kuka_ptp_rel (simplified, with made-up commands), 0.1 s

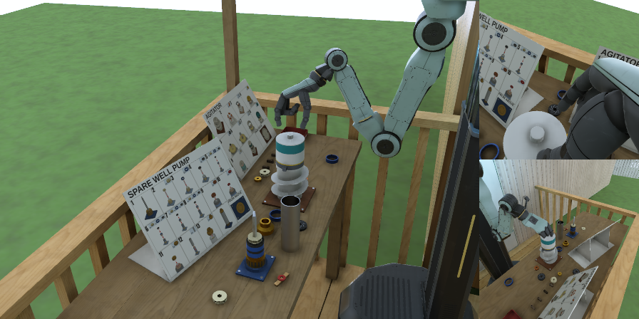R joints 7 8 143 23 -110 20, 504 68 293, 4 41 -91, 100 -5 2, 42, tips 20 14 149, 19 98 150, 8 52 89, -13 49 80. Torso joints 695. Base. Camera 261 1517 994, 25 -83 -50, -96 -26 -4

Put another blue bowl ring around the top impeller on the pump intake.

PTP_REL {A1 4.10, A2 -0.84, A3 -0.03, A4 2.11, A5 -0.09, A6 -2.15}
GRIP(41.5)
